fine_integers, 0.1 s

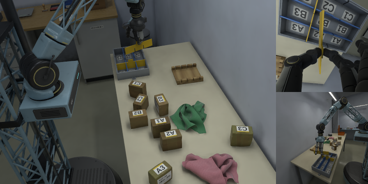R 489 608 172, -2 13 -99, -41 90 13, 0, tips 0 -12 175, 30 95 176, 0 8 178, -30 106 171. Camera 502 -1017 1019, -3 79 -61, 100 -4 -9
48933,60847,17194,-6514,30629,2090,0,0,-1150,17484,3034,9492,17621,0,850,17795,-3034,10648,17132

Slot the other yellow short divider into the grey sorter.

44432,63747,16262,-3667,30894,2108,0,0,1311,16128,3034,9453,17638,0,-3145,15205,-3034,10797,17062
